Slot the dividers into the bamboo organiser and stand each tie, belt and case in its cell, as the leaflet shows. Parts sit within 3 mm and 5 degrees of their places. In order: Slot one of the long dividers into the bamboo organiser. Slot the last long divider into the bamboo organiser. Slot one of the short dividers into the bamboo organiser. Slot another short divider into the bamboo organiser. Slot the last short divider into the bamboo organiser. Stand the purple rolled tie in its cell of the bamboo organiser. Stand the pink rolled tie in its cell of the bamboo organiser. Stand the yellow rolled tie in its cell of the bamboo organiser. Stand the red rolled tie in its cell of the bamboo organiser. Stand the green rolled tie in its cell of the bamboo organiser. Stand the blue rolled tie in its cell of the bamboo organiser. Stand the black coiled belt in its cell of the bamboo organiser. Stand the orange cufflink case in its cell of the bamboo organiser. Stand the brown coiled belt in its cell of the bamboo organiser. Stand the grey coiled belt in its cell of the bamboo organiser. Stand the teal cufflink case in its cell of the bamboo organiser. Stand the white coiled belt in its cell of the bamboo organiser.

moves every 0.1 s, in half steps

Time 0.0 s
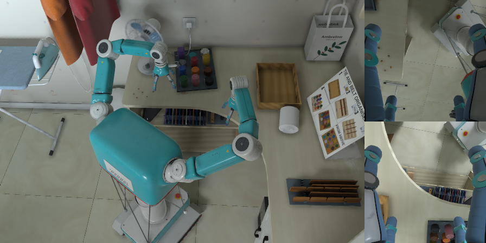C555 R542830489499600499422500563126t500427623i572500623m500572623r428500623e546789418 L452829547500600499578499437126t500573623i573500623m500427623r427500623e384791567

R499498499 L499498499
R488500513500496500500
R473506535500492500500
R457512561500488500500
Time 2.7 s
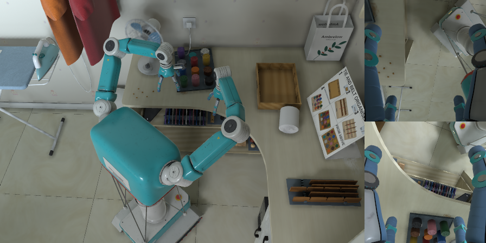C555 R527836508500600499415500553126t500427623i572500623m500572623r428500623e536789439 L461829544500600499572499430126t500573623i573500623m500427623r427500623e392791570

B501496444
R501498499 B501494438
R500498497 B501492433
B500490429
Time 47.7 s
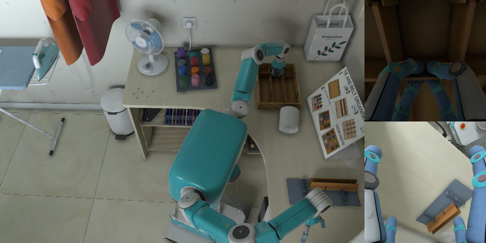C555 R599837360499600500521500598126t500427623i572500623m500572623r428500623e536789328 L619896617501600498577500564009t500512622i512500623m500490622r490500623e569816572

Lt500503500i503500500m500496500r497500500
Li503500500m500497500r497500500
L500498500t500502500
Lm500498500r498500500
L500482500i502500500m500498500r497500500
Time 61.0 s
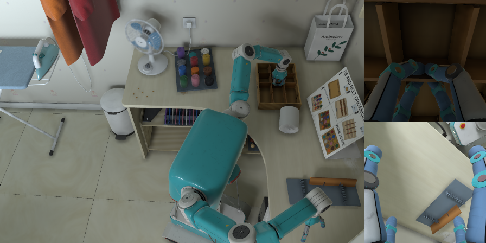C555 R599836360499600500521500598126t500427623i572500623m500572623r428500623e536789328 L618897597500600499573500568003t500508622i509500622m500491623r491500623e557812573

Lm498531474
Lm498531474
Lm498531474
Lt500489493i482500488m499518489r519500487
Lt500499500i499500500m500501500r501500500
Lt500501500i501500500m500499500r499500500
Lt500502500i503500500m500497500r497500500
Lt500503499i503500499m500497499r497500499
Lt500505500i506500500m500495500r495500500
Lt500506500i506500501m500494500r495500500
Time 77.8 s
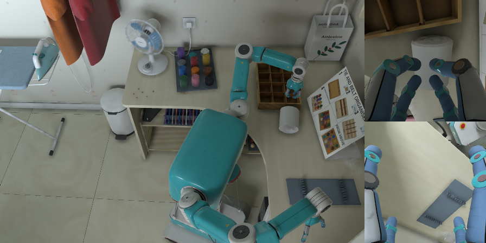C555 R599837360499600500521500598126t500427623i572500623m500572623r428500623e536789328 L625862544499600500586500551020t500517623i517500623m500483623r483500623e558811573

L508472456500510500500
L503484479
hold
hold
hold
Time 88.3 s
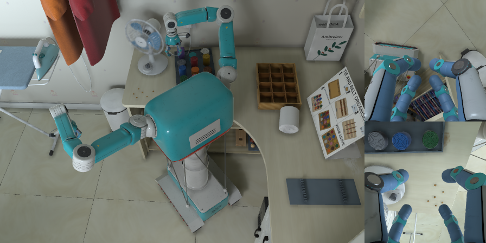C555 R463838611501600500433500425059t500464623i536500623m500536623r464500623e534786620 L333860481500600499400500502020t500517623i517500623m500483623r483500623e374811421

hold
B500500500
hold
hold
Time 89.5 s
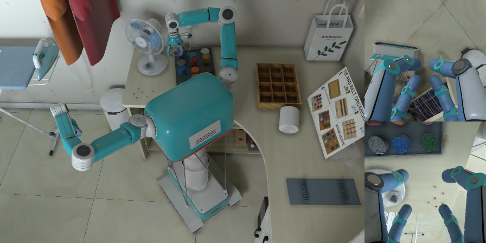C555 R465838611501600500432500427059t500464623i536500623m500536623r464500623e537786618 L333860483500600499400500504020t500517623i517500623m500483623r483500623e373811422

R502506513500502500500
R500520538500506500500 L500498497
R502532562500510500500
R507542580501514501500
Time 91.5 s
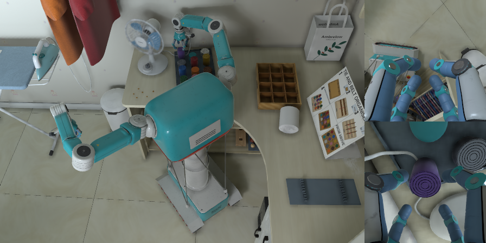C555 R468884674500600500411500455059t500464623i536500623m500536623r464500623e526818632 L333860482500600499400500504020t500517623i517500623m500483623r483500623e373811422

hold
R497518500
R494540500
R497548500
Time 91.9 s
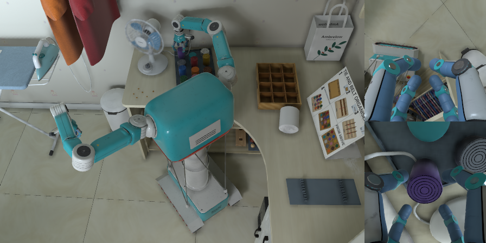C555 R467890674500600500411500455059t500464623i536500623m500536623r464500623e525821632 L333860482500600499400500504020t500517623i517500623m500483623r483500623e373811422

R500536500
R500520500 L501496499
hold
hold
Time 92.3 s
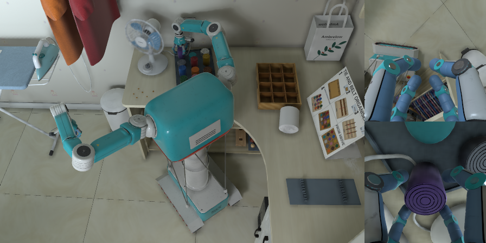C555 R467894674500600500411500455059t500464623i536500623m500536623r464500623e524824632 L333860482500600499400500504020t500517623i517500623m500483623r483500623e373811422

hold
Rt500505500i495500500m500495500r505500500
hold
R501496499t500505500
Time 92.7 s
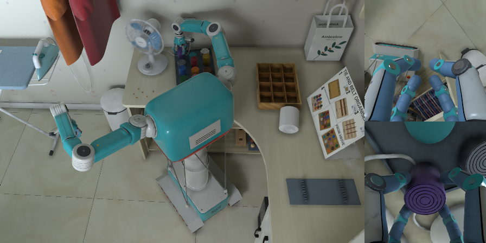C555 R467894674500600500411500455051t500468623i533500623m500533623r467500623e524824632 L333860482500600499400500504020t500517623i517500623m500483623r483500623e373811422

Rt500505500i495500500m500495500r505500500
Rt500505500
Rt500501500i495500500m500498500r504500500
Rt500503499i496500499m500496499r503500499
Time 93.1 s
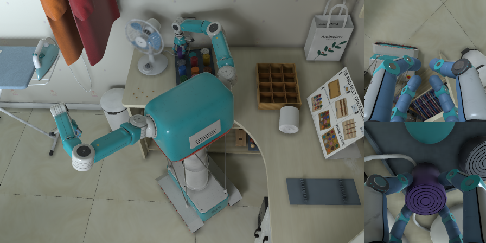C555 R467894674500600500411500455048t500470624i531500623m500531623r470500623e524824632 L333860482500600499400500504020t500517623i517500623m500483623r483500623e373811422

Rt500508497i490500497m500489497r510500497
Rt500512495i484500494m500483494r516500494
Rt500513496i483500494m500483494r517500494
R501484499t500512496m500483494
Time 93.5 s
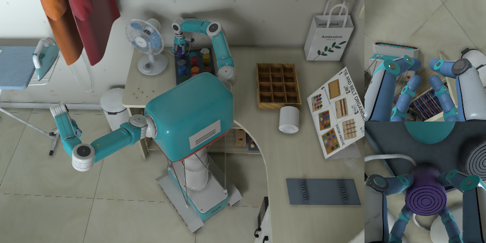C555 R467894674500600500411500455045t500472623i530500623m500530623r471500623e524824632 L333860482500600499400500504020t500517623i517500623m500483623r483500623e373811422

R501462499r515500495
R501436496t500511496
R502416489e508452491
R505404477
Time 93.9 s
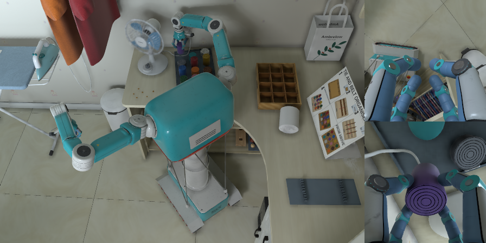C555 R468879673500600500411499455045t500472623i530500623m500530623r471500623e526817631 L333860482500600499400500504020t500517623i517500623m500483623r483500623e373811422

R509402461501498499500
R514406447
R516414433500496500500
R518424422
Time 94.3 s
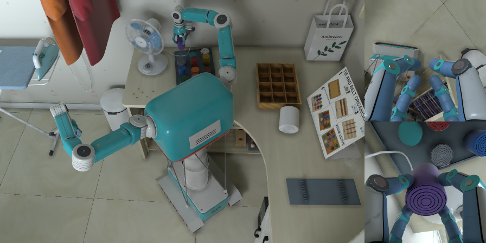C555 R470861661500600501412500453045t500472623i530500623m500530623r471500623e533805628 L333860482500600499400500504020t500517623i517500623m500483623r483500623e373811422

R520434417500496500500
R517446426500494500500
R512460443
R507476466
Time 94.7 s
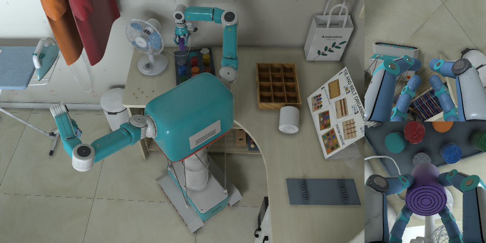C555 R474851647500600501413500450045t500472623i530500623m500530623r471500623e542798625 L333860482500600499400500504020t500517623i517500623m500483623r483500623e373811422

hold
R501496496
hold
hold
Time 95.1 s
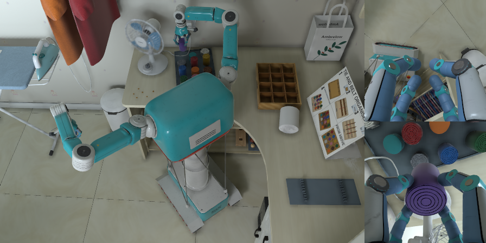C555 R474850646500600501413500450045t500472623i530500623m500530623r471500623e543797625 L333860482500600499400500504020t500517623i517500623m500483623r483500623e373811422

B500500495
B500500483
L500498500 B501500464
R504496498 L501498501 B501499447
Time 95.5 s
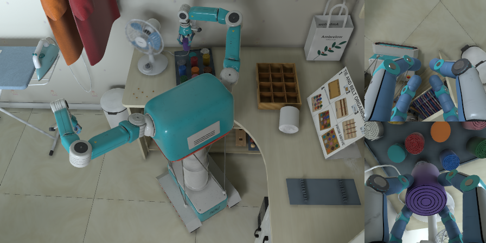C555 R482850646500600501410500456045t500472623i530500623m500530623r471500623e548797622 L332859491500600500400500510020t500517623i517500623m500483623r483500623e369811427

R503498503 B502498439
L500498503 B502497437
B502495445
B501493459
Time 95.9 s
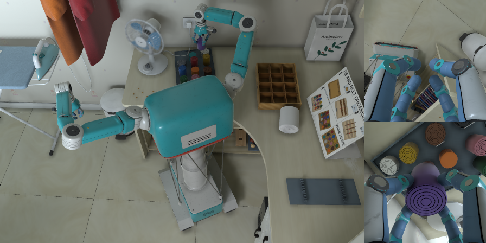C555 R505850645500600501404500472045t500472623i530500623m500530623r471500623e565797610 L330859519500600499404500527020t500517623i517500623m500483623r483500623e355811449

L500498497 B501491477
hold
R499496499i483501494m501483494r515501495 L500498494 B499489499
B498489500
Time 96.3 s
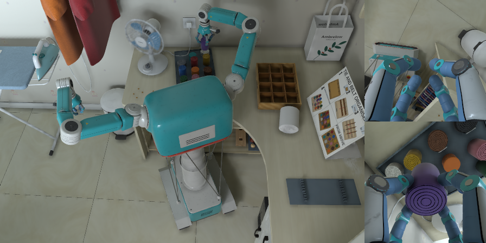C555 R508850645500600501403500475045t500472623i530500623m500530623r471500623e569797607 L330860524500600499404500529020t500517623i517500623m500483623r483500623e353811455

B498489497
Ri483501494m501483494r515501495 B498489494
Ri483501494m501483494r515501495 B497489491
Ri483501494m501483494r515501495 B497489489
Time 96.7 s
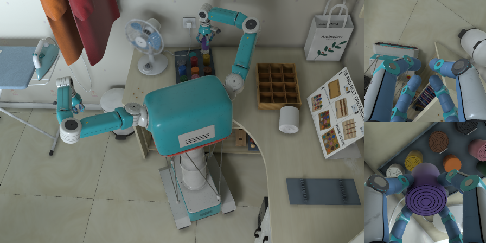C555 R510850646500600500403500476045t500472623i530500623m500530623r471500623e570797606 L330860526500600499405500531020t500517623i517500623m500483623r483500623e352811457

Ri483501494m501483494r515501495 B497488486
Ri483501494m501483494r515501495 B497488485
Ri483501494m501483494r515502495 B497487485
Ri483502494m501482494r515502495 B497487484
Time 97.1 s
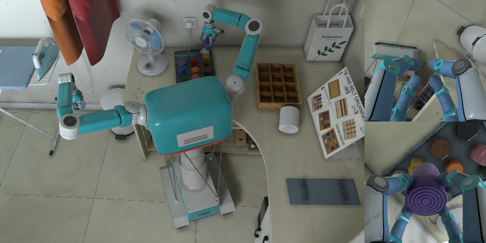C555 R515850644500600501402500480045t500472623i530500623m500530623r471500623e573797602 L330860533500600499406500535020t500517623i517500623m500483623r483500623e349811462

R500498497i483502494m501482494r515502495 B497486485
Ri483502494m501483494r515502495 B497485483
Ri483502494m501483494r515502495 B497484483
Ri483502494m501483494r515502495 B497484483
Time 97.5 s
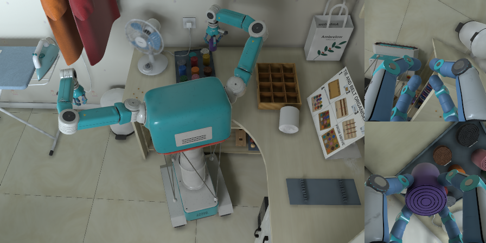C555 R521851643500600501401500485045t500472623i530500623m500530623r471500623e577797598 L331860540500600499408500539020t500517623i517500623m500483623r483500623e347811470

Ri483502494m501483494r515502495 B497483483
R503496497i483502494m501483494r515502495 L503498500 B496482483
Ri483502494m501483494r515502495 B496481483
Ri483502494m501483494r515502495 B497481481
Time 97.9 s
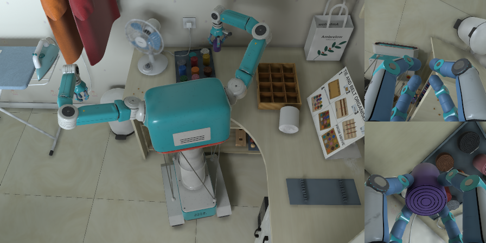C555 R527851641500600500401500490045t500472623i530500623m500530623r471500623e581797593 L332860548500600499410500544020t500517623i517500623m500483623r483500623e344811477

Ri483502494m501483494r515502495 B497480482
Ri483502494m501483494r515502495 L499498501 B496479486
Ri483502494m501482494r515502495 B496479486
Ri483502494m501482494r515502495 B496478484
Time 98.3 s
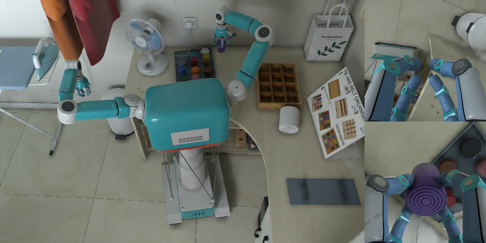C555 R534850639500600501400500495045t500472623i530500623m500530623r471500623e585797589 L334860557500600499413500549020t500517623i517500623m500483623r483500623e342811484

Ri483502494m501483494r515502495 B496477486
Ri483502494m501483494r515502495 B496477487
Ri483502494m502482494r515502495 B496476488
Ri483502494m502482494r515502495 B496475490
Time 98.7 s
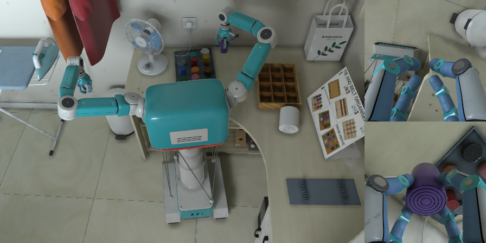C555 R538850637500600500400500499045t500472623i530500623m500530623r471500623e587797585 L335860563500600499414500552020t500517623i517500623m500483623r483500623e341811490

Ri483502494m502482494r515502495 B496475491
Ri483502494m502482494r515502495 B496475493
Ri483502494m502482494r515502495 B496474494
Ri483502494m502482494r515502495 B496474495
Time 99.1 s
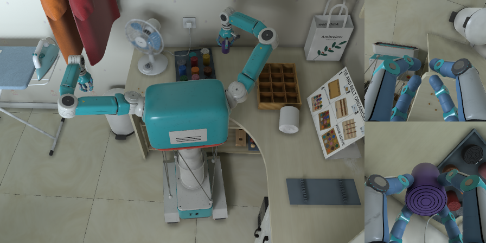C555 R540850636500600501400500501045t500472623i530500623m500530623r471500623e589797583 L336860565500600499415500553020t500517623i517500623m500483623r483500623e340811493

Ri483502494m502482494r515502495
Ri483502494m502482494r515502495
Ri483502493m502482493r515502495 B496473499
R500498500i483502493m502482493r515502495 B496473498
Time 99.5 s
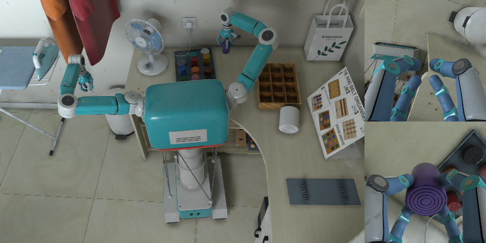C555 R540850636500600501400500501045t500472623i529500623m500530623r471500623e589797583 L336860566500600499416500554020t500517623i517500623m500483623r483500623e340811493

Ri483502494m502482493r515502495 B497473497
Ri483502494m502483494r515502495 B497473496
Ri483502494m502483494r515502495 B497473498
Ri483502494m502483494r515502495 B497473498
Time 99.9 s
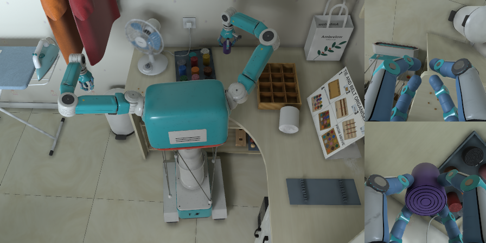C555 R542850635500600501400500502045t500472623i529500623m500530623r471500623e590797581 L337860568500600499416500555020t500517623i517500623m500483623r483500623e340811495

Rt500510497i483502494m502483494r515502495 B497473496
Ri483502494m502483494r515502495 B496473495
Ri483502494m502482494r515502495 B496472493
Ri483502494m502482493r515502495 B497472490
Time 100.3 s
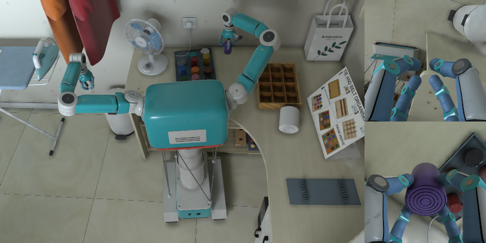C555 R543850634500600501400500504045t500471623i529500623m500530623r471500623e590797580 L337860570500600499417500556020t500517623i517500623m500483623r483500623e340811497

Ri483502494m502482493r515502495 B497472490
Ri483502494m502482493r515502495 B497471494
Rt500511496i483502494m502483494r515502495 B497471493
Ri483502494m502483494r515502495 B498471491
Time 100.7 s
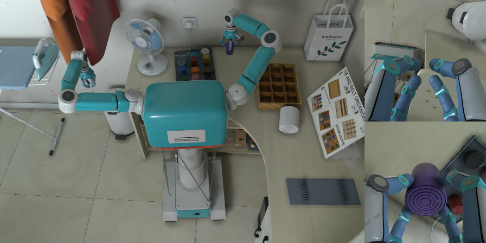C555 R546850633500600500400500506045t500471623i529500623m500529623r471500623e592797578 L339860573500600499418500558020t500517623i517500623m500483623r483500623e339811500

Ri483502494m502483494r515502495 B498471491
Ri483502494m502483494r515502495 B497470494
Ri483502494m502483494r515502495 B497470493
Ri483502494m502483494r515502495 B498470489
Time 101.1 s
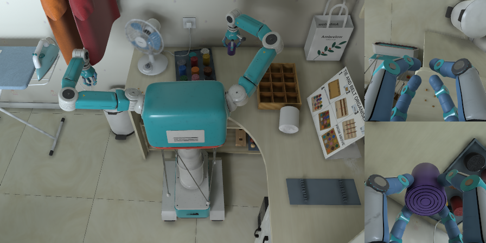C555 R549850631500600501400500509045t500471623i529500623m500530623r471500623e593797575 L340860577500600499420500560020t500517623i517500623m500483623r483500623e339811504

Ri483502494m502483494r515502495 B498469489
Ri483502494m502483494r515502495 L501498499 B498469492
Ri483502494m502483494r515502495 B498468491
Ri483502494m502483494r515502495 B498468490
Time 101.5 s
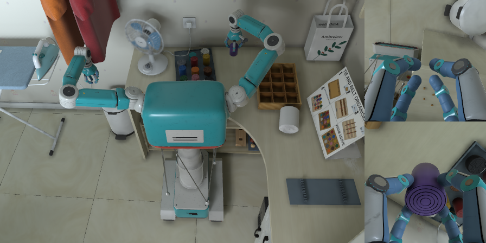C555 R551850630500600501401500511045t500471623i529500623m500530623r471500623e595797572 L341860580500600499421500562020t500517623i517500623m500483623r483500623e338811508

Ri483502494m502483494r515502495 B499468490
Ri483502494m502483494r515502495 B499467490
Ri483502494m502483494r515502495 B499467495
Ri483502494m502483494r515502495 B499466496
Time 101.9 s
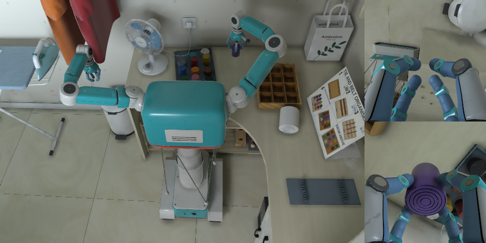C555 R555851628500600500401500514045t500471623i529500623m500530623r471500623e596797569 L343860585500600499423500564020t500517623i517500623m500483623r483500623e338811512

Ri483502494m502483494r515502495 B499466493
Ri483502494m502483494r515502495 B499466493
Ri483502494m502483494r515502495 B499466492
Ri483502494m502483494r515502495 B500466492
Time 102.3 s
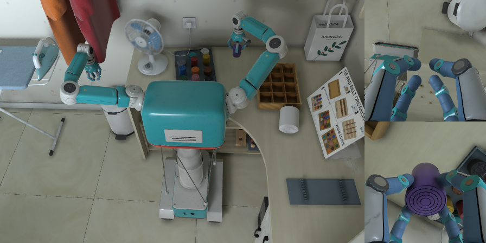C555 R556850627500600500401500515045t500471623i529500623m500530623r471500623e597797567 L344860587500600499424500565020t500517623i517500623m500483623r483500623e338811514

Ri483502494m502483494r515502495 B500465493
Ri483502494m502483494r515502495 B500465498
Ri483502494m502483494r515502495 B500465500
Ri483502494m502483494r515502495
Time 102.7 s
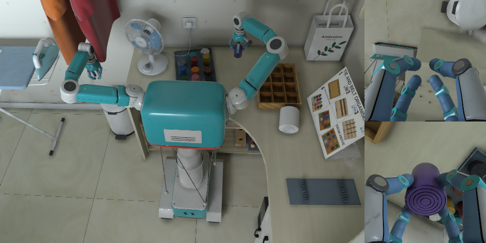C555 R558850626500600501401500517045t500471623i529500623m500530623r471500623e597797566 L345860588500600499425500566020t500517623i517500623m500483623r483500623e338811517

Ri483502494m502483494r515502495 B500465499
Ri483502494m502483494r515502495
Ri484502494m502483494r515502495
Ri484502494m502483494r515502495
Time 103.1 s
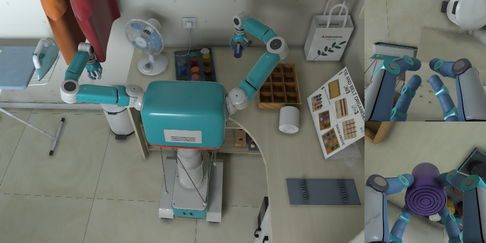C555 R558850626500600501401500517045t500471623i529500623m500530623r471500623e597797566 L345860588500600499425500566020t500517623i517500623m500483623r483500623e338811516

Ri483502494m502483494r515502495
Ri483502494m502483494r515502495
Ri483502494m502483494r515502495
Ri484502494m502483494r515502495
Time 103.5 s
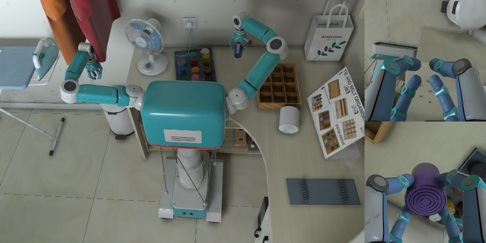C555 R558850626500600500401500517045t500471623i529500623m500530623r471500623e597797565 L345860588500600499425500566020t500517623i517500623m500483623r483500623e338811517

Ri484502494m502483494r515502495
Ri483502494m502483494r515502495
Ri483502494m502483494r515502495
Ri484502494m502483494r515502495 B500500500
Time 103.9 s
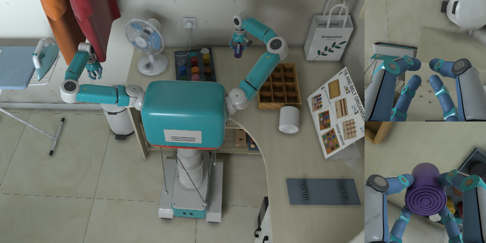C555 R558850626500600500401500517045t500471623i529500623m500530623r471500623e597797565 L345860588500600499425500566020t500517623i517500623m500483623r483500623e338811517

R514502494500494500500i484502494m502483494r515502495
R535508486500486500500i484502495m502483494r515502495
R554518480500476500500i483502495m502483494r515502495
R570524478500470500500i483502494m502483494r515502495 L500498497
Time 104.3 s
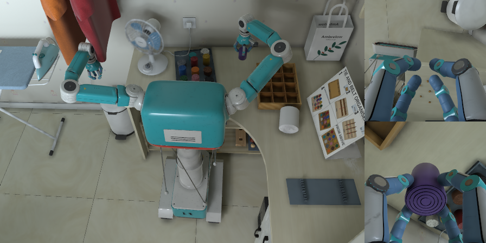C555 R565853623500600500400500507045t500471623i529500623m500530623r471500623e602799562 L345860589500600499425500566020t500517623i517500623m500483623r483500623e338811517

R580526476500466500500i483502494m502483494r515502495
R581526472500466500500i483502494m502483494r515502495
R581526472501466499500i483502494m502483494r515502495
R580528473500464497500i483502494m502483494r515502495
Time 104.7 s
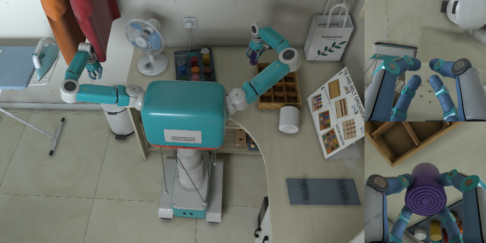C555 R584860617500600501402500479045t500471623i529500623m500530623r471500623e612804552 L345860589500600499425500566020t500517623i517500623m500483623r483500623e338811517

R581528475499464499500i483502494m502483494r515502495
R583526473499466499500i483502494m502483494r515502495
R581526472500466500500i483502494m502483494r515502495
R580526473500466500500i483502494m502483494r515502495
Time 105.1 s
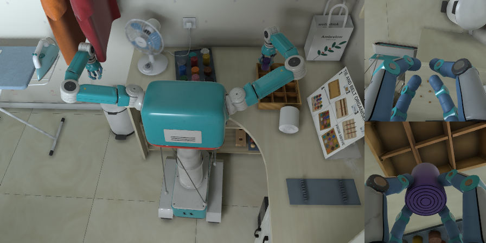C555 R601866612500600500411500455045t500471623i529500623m500530623r471500623e618809543 L345860589500600499425500566020t500517623i517500623m500483623r483500623e338811517

R580526473501466499500i483502494m502483494r515502495e516508463
R577526473500466497500i483502494m502483494r515502495
R563520479499472499500i483502494m502483494r515502495
R545514484500480500500i483502494m502483494r515502495
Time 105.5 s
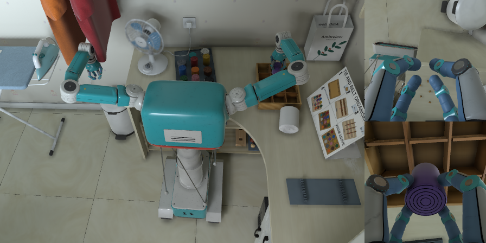C555 R616872607500600500423500436045t500471623i529500623m500530623r471500623e621811536 L345860588500600499425500566020t500517623i517500623m500483623r483500623e338811517

R525506491500488500500i483502494m502483494r515502495
Ri483502494m502483494r515502495
Ri483502494m502483494r515502495
R500496497i483502494m502483494r515502495 L500498500
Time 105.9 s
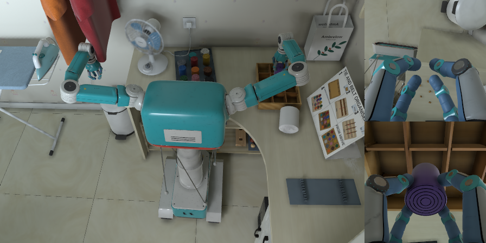C555 R618873607500600500425500433045t500471623i529500623m500530623r471500623e621811535 L345860588500600499425500566020t500517623i517500623m500483623r483500623e338811516

Ri483502494m502483494r515502495
Ri483502494m502483494r515502495
R500512497i483502494m502483494r515502495
R501536496500502500500i483502494m502483494r515502495
